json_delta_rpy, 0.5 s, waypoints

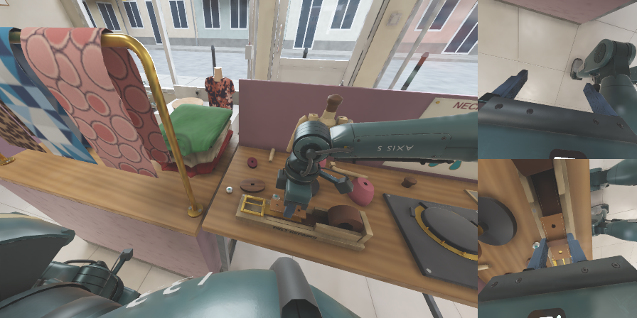R 380 -45 847, 0 0 -100, -100 1 0, 37. L 105 340 607, -1 0 -100, -1 -100 0, 110. Base. Camera 111 22 1221, 73 19 -65, 26 -97 0

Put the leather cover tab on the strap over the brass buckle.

{"right": {"position": {"x": -0.3, "y": 0.7, "z": -10.2}, "rotation": {"roll": 0.1, "pitch": 0.0, "yaw": 0.2}, "grip": 0.18}, "left": {"position": {"x": 0.1, "y": 0.0, "z": 0.0}}}
